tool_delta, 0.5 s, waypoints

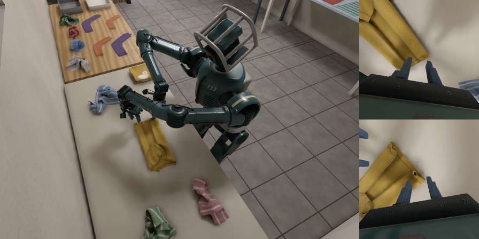R -138 968 846, -24 97 -5, 11 8 99, 38. L -239 930 776, 9 99 5, -89 5 46, 37. Base. Camera 1879, 1 77 64, 100 -1 0

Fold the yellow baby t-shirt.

R494497511499501501500 L492519532504499518500 B500500500
